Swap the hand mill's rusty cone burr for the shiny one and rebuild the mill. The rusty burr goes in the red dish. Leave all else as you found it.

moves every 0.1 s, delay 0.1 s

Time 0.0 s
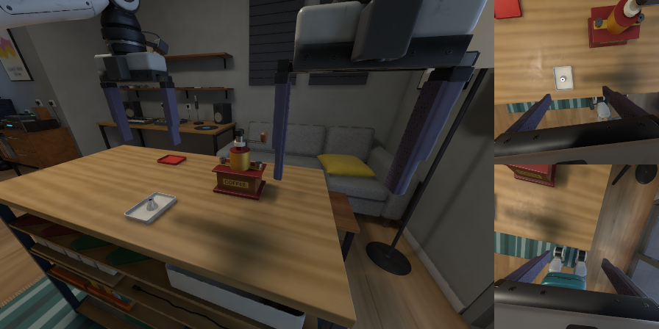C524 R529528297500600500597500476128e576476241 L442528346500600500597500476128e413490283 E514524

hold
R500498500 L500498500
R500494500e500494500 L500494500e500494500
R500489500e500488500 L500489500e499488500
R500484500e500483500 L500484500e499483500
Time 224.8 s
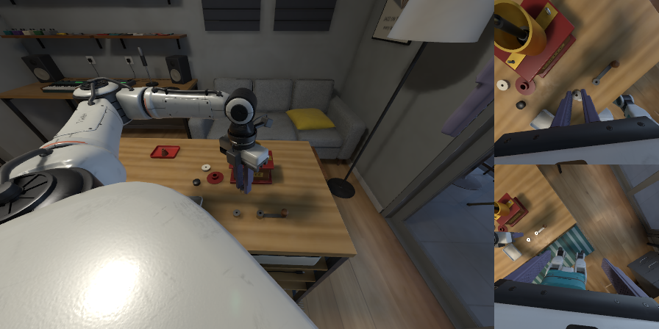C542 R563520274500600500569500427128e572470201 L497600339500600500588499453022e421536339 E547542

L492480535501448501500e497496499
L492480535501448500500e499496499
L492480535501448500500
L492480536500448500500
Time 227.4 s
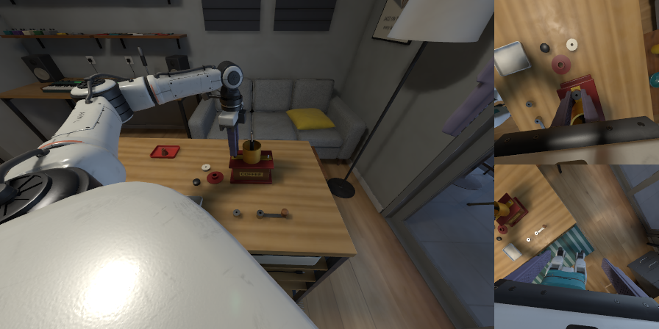C542 R563520274500600500569500427128e572470201 L488598376500600500519500598022e422535339 E547542

hold
L500501500
hold
hold
L500501500500524500500
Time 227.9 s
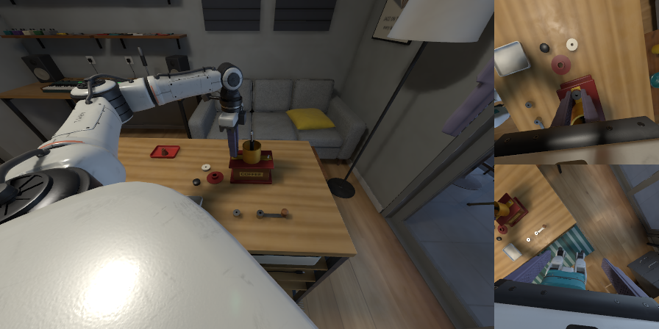C542 R563520274500600500569500427128e572470201 L488598376500600500518500598022e422535339 E547542

L500501500500548500500
L500501500500556500500
L500501500500557500500
L500501500500557500500e501498500
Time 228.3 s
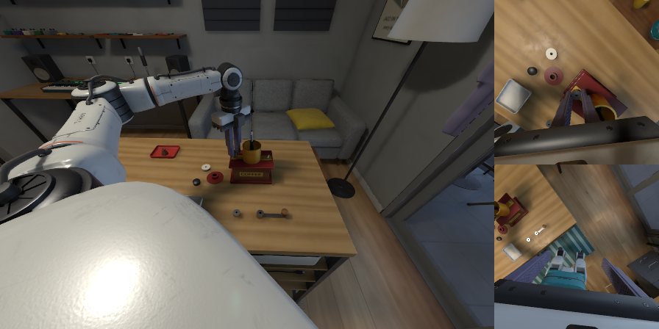C542 R563520274500600500569500427128e572470201 L488598376500600500582500557022e422536339 E547542

L500501500500557500500
L500501500500558500500
L500501500500558500500
L500501500500557500500
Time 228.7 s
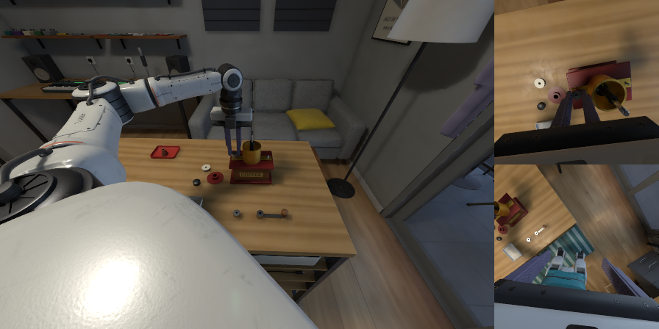C542 R563521274500600500569500427128e572470201 L488599376500600500596500473022e422536339 E547542

L500501500500557500500
Re500501500 L500501500500557500500e500497500
L500501500500557500500
L500501500500557500500
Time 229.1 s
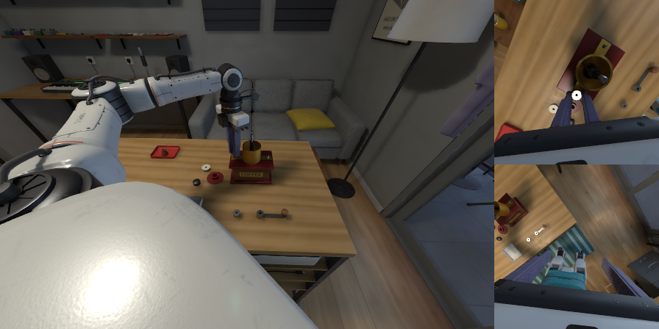C542 R563521274500600500569500427128e572470201 L488598376500600500543500410022e422536339 E547542

L500501500500557500500
L500501500500558500500
L500501500500558500500
L500501500500557500500
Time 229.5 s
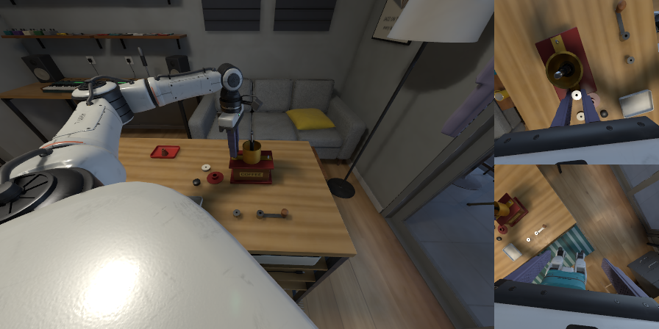C542 R563521274500600500569500427128e572470201 L488598376500600500458500409022e422536339 E547542

Re500501500 L500501500500557500500e500497500
L500501500500557500500
L500501500500557500500
L500501500500558500500
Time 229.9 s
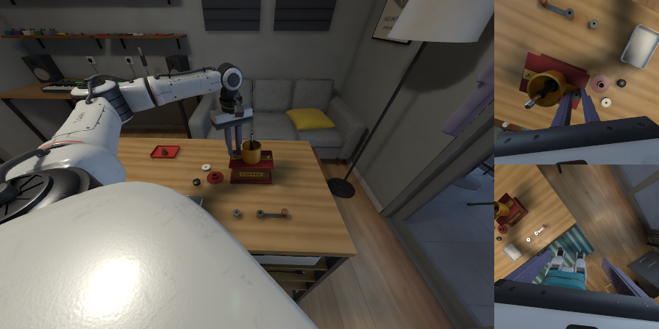C542 R563520274500600500569500427128e572470201 L488598376500600500404500472022e422536339 E547542

L500501500500558500500
L500501500500557500500
L500501500500553500510
L500501500500533500508
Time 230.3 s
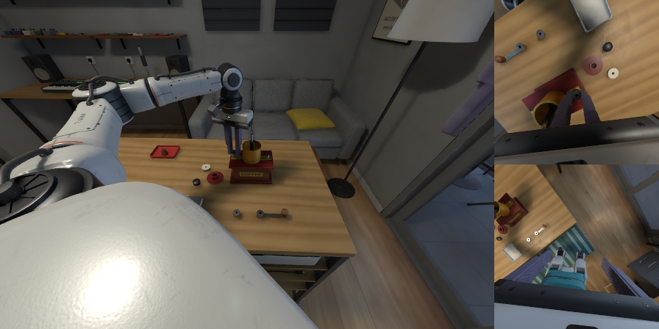C542 R563520274500600500569500427128e572470201 L488598376500600500416500554022e422536339 E547542

L500501500500512500500e500497499
hold
L500500501500496500500
L500500500500475500500
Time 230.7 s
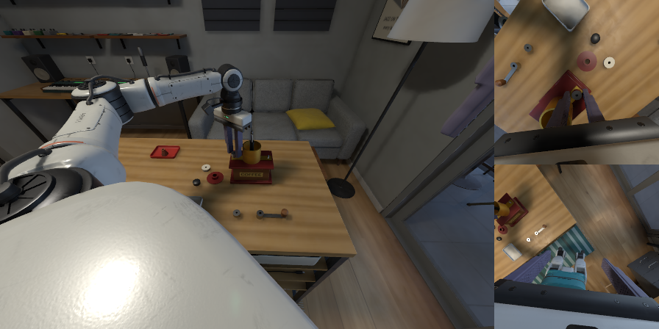C542 R563521274500600500569500427128e572470201 L488599376500600500421500561030e422536339 E547542

L501499500500452500500
L500499500500442500500
L500499500500441500500
Re500501500 L500500500500441500500e499497500
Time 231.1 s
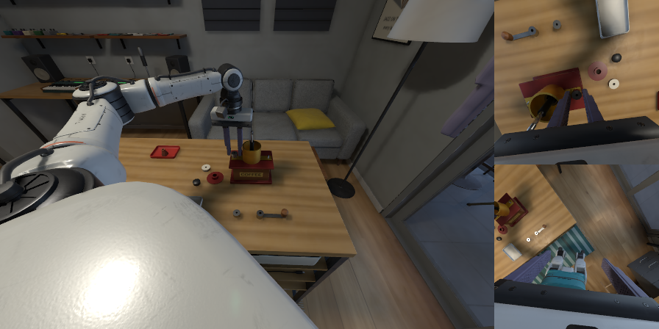C542 R563521274500600500569500427128e572470201 L488599375500600500401500486030e422537339 E547542

L500500500500441500500
L500499500500441500500
L500500500500441500500
L500500500500441500500
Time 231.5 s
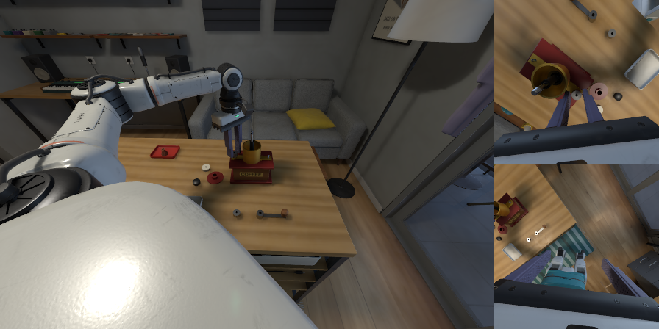C542 R563520274500600500569500427128e572470201 L488598376500600500449500414030e422536339 E547542

L500500500500441500500
L500500500500441501500
L500500500500441500500e502497500
L500500500500440500500
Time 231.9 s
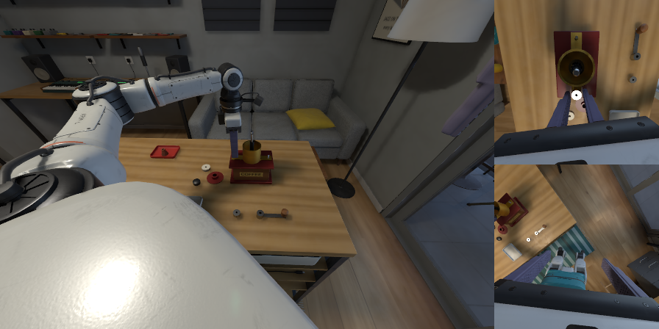C542 R563521274500600500569500428128e572470201 L488599375500600500535500406030e422536339 E547542

L500500500500440500500
L500501500500441500500
L500500500500441500500
L500500500500441500500
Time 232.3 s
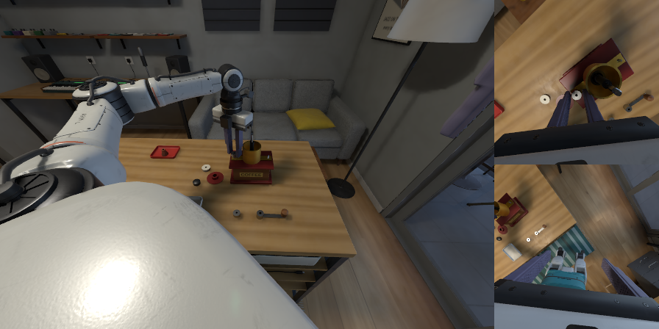C542 R563521274500600500569500427128e572470201 L488599375500600500595500469030e422537339 E547542

Re500501500 L500500500500441500500e500497500
L500500500500441499500
L500499500500441499500
L500500500500441500500
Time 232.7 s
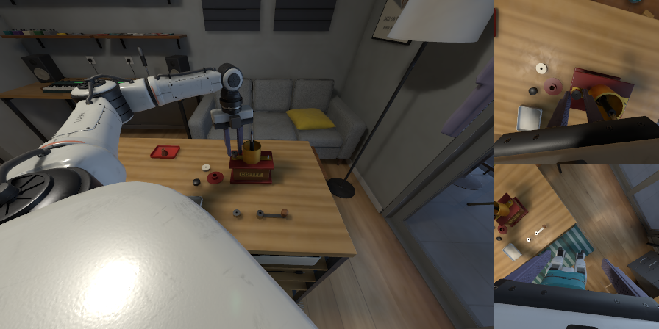C542 R563521274500600500569500427128e572470201 L488598375500600500583500555030e422536339 E547542

L500500500500441500500
L500500500500441500500
L500500500500445500470e500498499
L500500500500466500500
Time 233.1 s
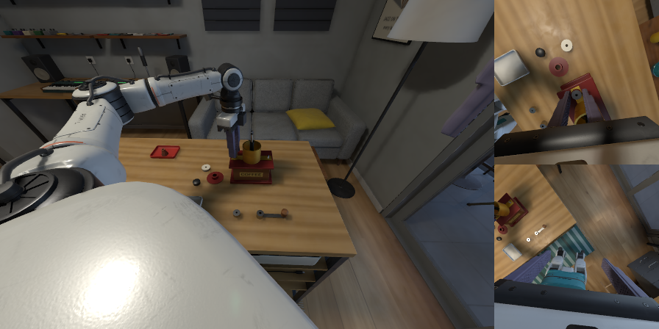C542 R563521274500600500569500428128e572470201 L488599375500600500512500599030e422536339 E547542

L500500500500488500500
hold
L500500500
hold
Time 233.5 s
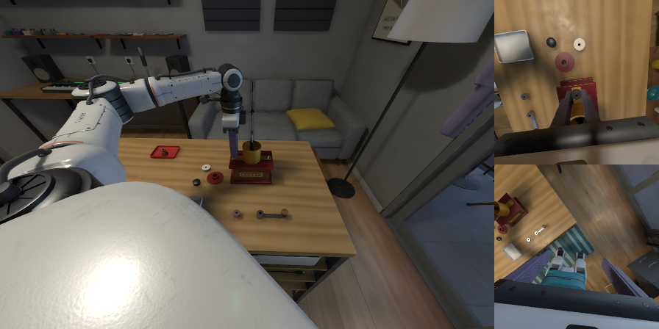C542 R563521274500600500569500427128e572470201 L488599376500600500501500600023e422536339 E547542

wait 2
L500500500500525500500
L500500500500550500500
L500500500500558500500
L500500500500558500500
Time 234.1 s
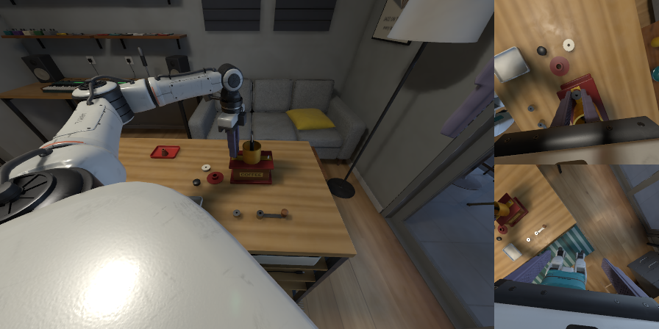C542 R563521274500600500569500427128e572470201 L488599376500600500547500588023e422536339 E547542

Re500501500 L500500500500559500500e500497500
L500500500500560500500
L500500500500559500500
L500500500500559500500
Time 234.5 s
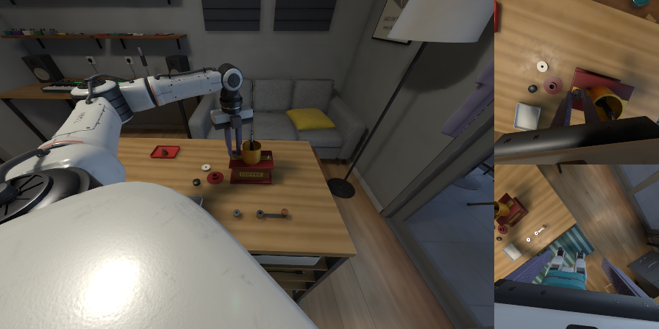C542 R563521274500600500569500427128e572470201 L488599376500600500598500519023e422536339 E547542

L500500500499559500500
L500500500500559500500
L500500500500559500500e500498499
L500500500500560500500
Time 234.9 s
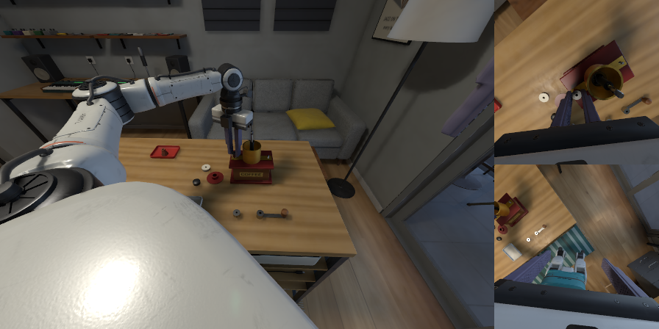C542 R563521274500600500569500427128e572470201 L488599376500600500576500435023e422536339 E547542

L500500500500560500500
L500500500500559500500
L500500500500559500500
L500500500500559500500
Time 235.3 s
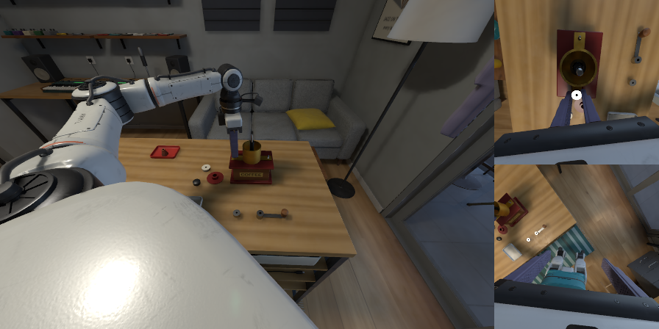C542 R563521274500600500569500427128e572470201 L488599376500600500497500400023e422537339 E547542

L500500500500559500500e501498499
L500500500500559500500
L500500500500559500500
L500500500500559500500
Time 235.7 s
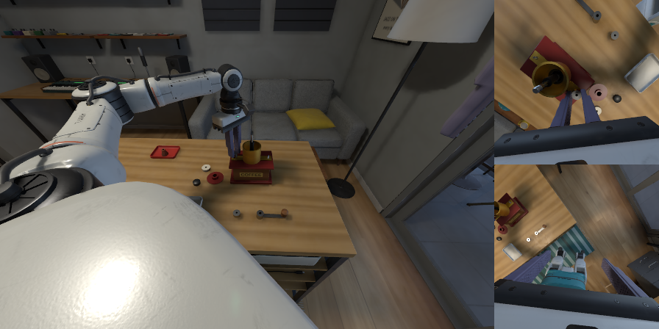C542 R563521274500600500569500427128e573470201 L488599376500600500420500440023e422536339 E547542

L500500500500560500500
Re500501500 L500500500500560500500e500497500
L500500500500559500500
L500500500500555500510
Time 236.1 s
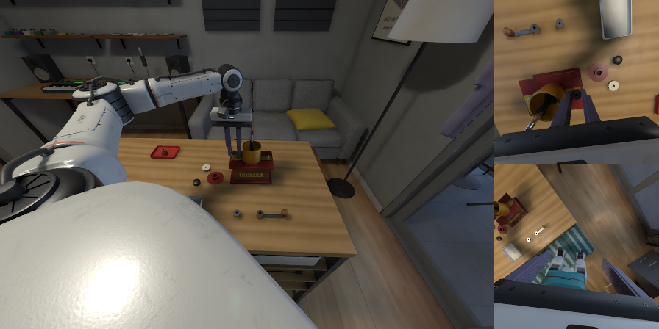C542 R563521274500600500569500427128e573470201 L488599376500600500403500525023e422536339 E547542

L500500500500534500507
L500500500500512500500
hold
L500500500500496500500
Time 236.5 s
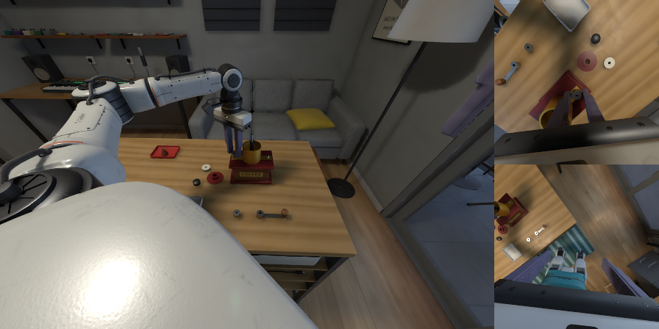C542 R563521274500600500569500427128e573470201 L488599376500600500422500562033e422536339 E547542

L500500500500475500500
L500500500500453500500
L500500500500443500500
L500500500500441500500
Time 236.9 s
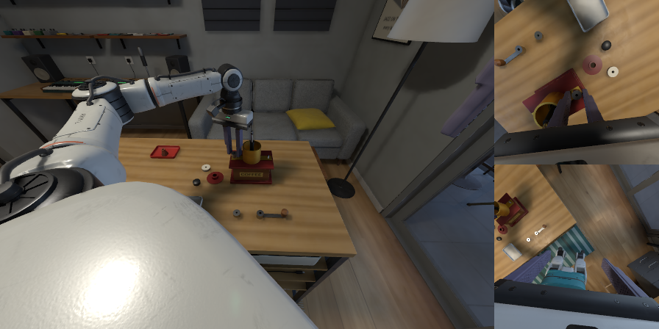C542 R563521274500600500569500427128e573470201 L488599376500600500402500520030e422537339 E547542

Re500501500 L500500500500440500500e500497500
L500500500500440500500
L500500500500441500500
L500500500500441500500
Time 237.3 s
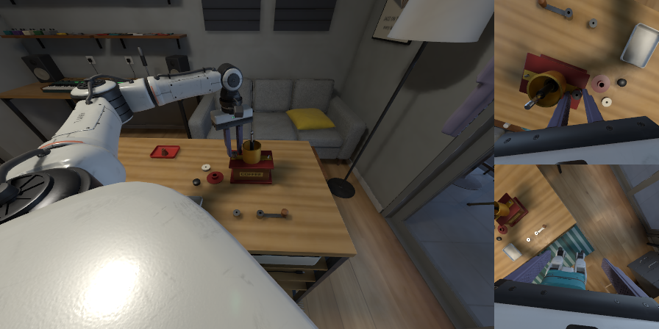C542 R563520274500600500569500427128e572470201 L488599376500600500424500435030e422536339 E547542

L500500500500441500500
L500500500500441500500
L500500500500441500500e501498500
L500500500500441500500
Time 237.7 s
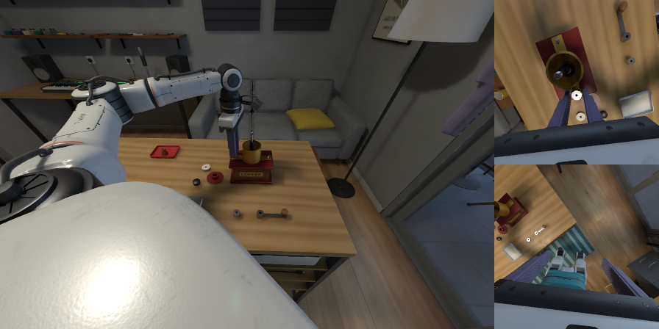C542 R563521274500600500569500428128e573470201 L488599376500600500503500400030e422536339 E547542

L500500500500441500500
L500500500499441500500
L500500500499441500500
Re500501500 L500500500500441500500e500497500
